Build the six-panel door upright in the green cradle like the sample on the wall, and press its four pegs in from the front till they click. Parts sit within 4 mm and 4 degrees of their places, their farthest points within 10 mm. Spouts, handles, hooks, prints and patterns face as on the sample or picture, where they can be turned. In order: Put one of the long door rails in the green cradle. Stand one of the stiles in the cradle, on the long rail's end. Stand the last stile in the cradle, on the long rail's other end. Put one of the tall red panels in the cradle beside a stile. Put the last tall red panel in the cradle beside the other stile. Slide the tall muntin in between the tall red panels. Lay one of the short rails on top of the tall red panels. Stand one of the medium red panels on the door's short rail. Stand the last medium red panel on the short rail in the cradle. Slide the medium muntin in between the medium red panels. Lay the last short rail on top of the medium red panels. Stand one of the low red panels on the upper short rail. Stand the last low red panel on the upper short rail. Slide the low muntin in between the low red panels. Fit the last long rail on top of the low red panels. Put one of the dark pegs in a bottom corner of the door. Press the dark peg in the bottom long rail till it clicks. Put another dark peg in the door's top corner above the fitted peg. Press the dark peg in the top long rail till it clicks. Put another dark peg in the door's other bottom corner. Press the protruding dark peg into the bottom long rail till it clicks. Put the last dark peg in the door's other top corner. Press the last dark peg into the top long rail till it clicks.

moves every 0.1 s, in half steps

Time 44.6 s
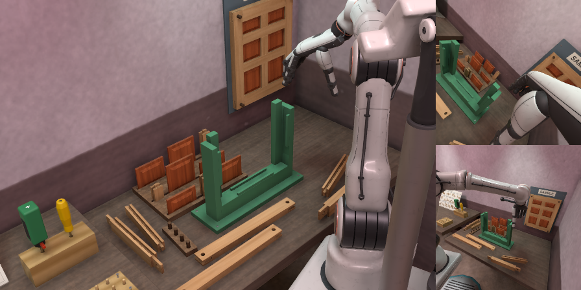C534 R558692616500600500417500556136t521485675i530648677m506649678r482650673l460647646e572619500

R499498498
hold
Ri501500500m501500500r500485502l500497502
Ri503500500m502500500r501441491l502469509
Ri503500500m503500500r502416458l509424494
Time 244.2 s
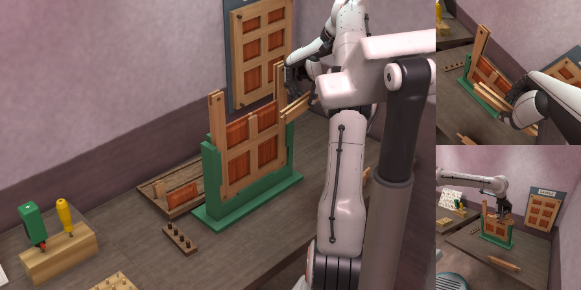C534 R549684586508599494422511561018t524547678i530587677m505584675r486557594l470556584e553621472

R435416482499506498500
R427418490497506499500
R425426499497506499500
R417436509497506499500
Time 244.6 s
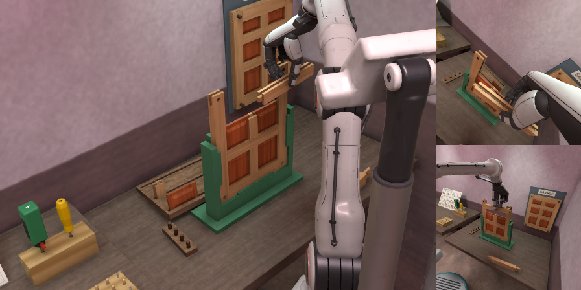C534 R534667584510599492425513565018t524547678i530587677m505584675r486557594l470556584e549620470

R415446514497506499500
R414462523496504501500
R422476526497502503500
R444490522498502505500
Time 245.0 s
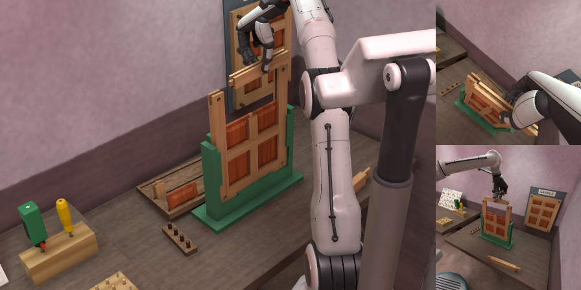C534 R518659588510599489427515567018t524547678i530587677m505584675r486557594l470556584e543625480

R465498514
R483500507
R494498502501500502500
hold
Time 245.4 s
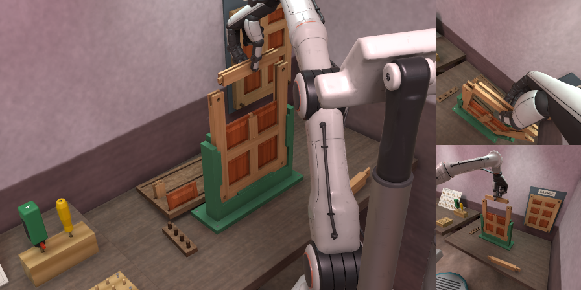C534 R510658591508599488427514567018t524547678i530587677m505584675r486557594l470556584e542627484

R501498497
hold
hold
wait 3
R500498496
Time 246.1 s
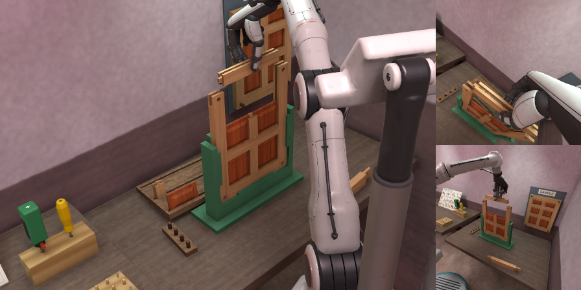C534 R510658591508599488427514567018t524547678i530587677m505584675r486557594l470556584e542627483

hold
hold
R501498497
hold
R501504497
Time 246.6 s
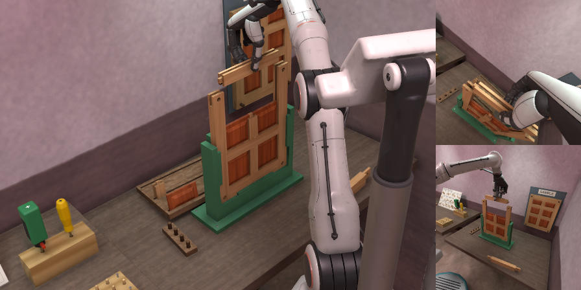C534 R510659591508599488427514567018t524547678i530587677m505584675r486557594l470556584e542627483

R501514497501502502500
R499522498501504502500
R499526496
R499526496
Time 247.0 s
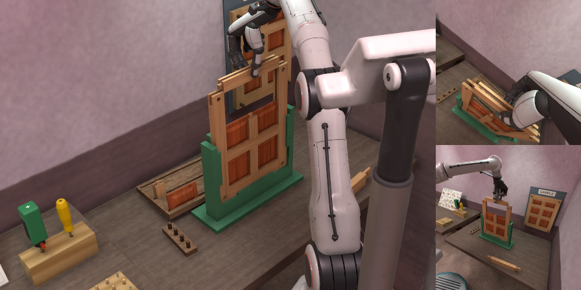C534 R510664591507599488428513569017t524547678i530587677m505584674r486557594l470556584e542625480

R501524497
R501518497
hold
hold
hold
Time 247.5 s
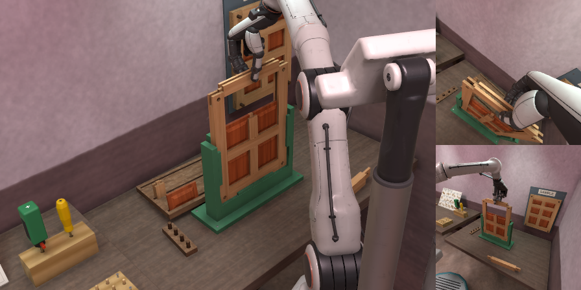C534 R510666591507599489428513569017t524547678i530587677m505584674r486557594l470556584e542625479

R501524497498500501500
R501544497497500503500
R500566500
R499576498498500501500
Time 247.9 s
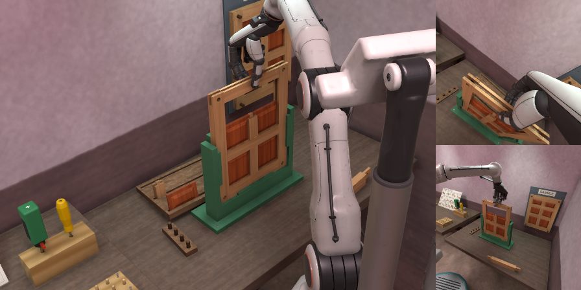C534 R510674591505599488428512568017t524547678i530586677m505584674r486557594l470556584e543624478

R501580497
R501576497
R501562497
R500546496
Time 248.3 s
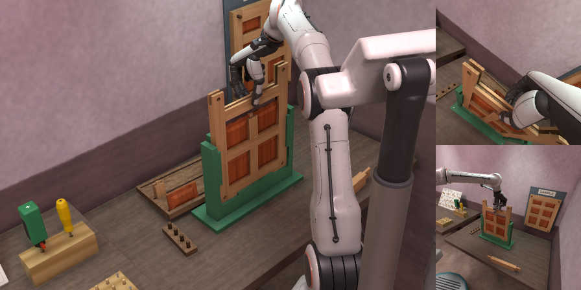C534 R510688591505599487428513568017t524547678i530586677m505584674r486557594l470556584e543623477

R500534496
R499530496
R499528496
R499524496
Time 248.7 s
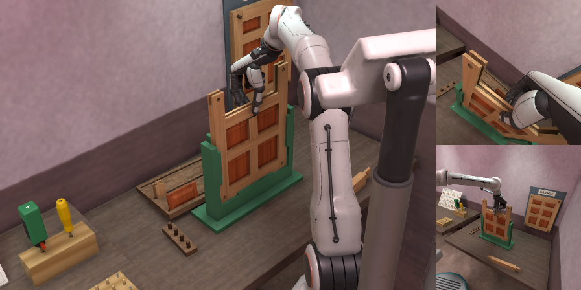C534 R510694591505599487428513568017t524547678i530586677m505584674r486557594l470556584e543623477

R500516496
hold
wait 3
Rt501517495i499492497m501493497
R499508498t501500500i500499500m500499500
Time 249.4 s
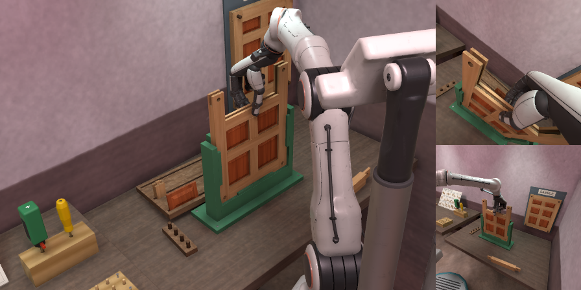C534 R510695591505599488428512568018t524546678i530587676m505584674r486557594l470556584e543623476

R499506498t500499500i500501500m500501500
R501504497t500499500i500502500m500502500
R500500496t500499500i500502500m500502500
R501496497t500498499i500503500m500503500
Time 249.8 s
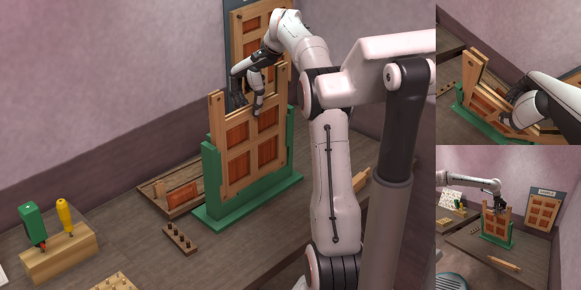C534 R510696591505599487428513568023t524544678i530589677m505586674r486557594l470556584e543623477

Rt499489499i501511501m501512502
R501492497t498490499i502512501m502514503
R501478497t498493499i503508501m503510502
R497462499i502501500m502503501
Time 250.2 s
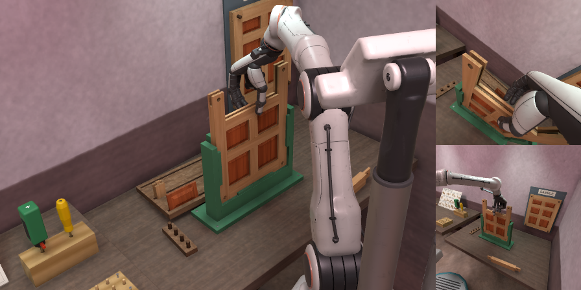C534 R510692591505599487428513568045t522534677i533601678m508600677r486557594l470556584e543623476

R477452502502502495500t499501500i501498500m502499501
R452452510504504488500m501498501
R424470515507506484500
R405492516507506484500
